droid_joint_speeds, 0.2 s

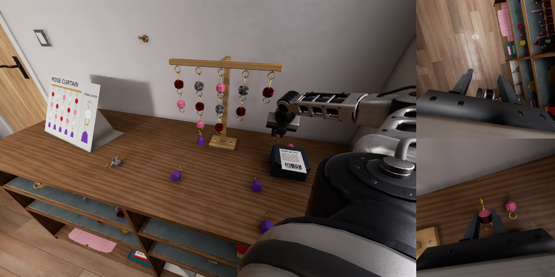R joints 81 104 -97 85 68 -58 -122, 287 -720 858, 17 -44 -88, -92 -39 1, 26. L joints 66 67 -59 136 71 -93 -116, 377 241 931, 34 0 -94, 1 -100 0, 56. Torso joints 358. Base. Head -47 34. Camera 100 -65 1249, 56 -61 -56, -74 -68 0

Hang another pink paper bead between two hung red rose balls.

[-0.34, 0.21, -0.14, 0.87, -2.08, 0.44, 1.87, 0.80, 0.02, 0.00, 0.01, -0.01, 0.03, -0.02, -0.01, 0.49, -0.009, 0.000, 0.000, 0.00, 0.00, 0.00]
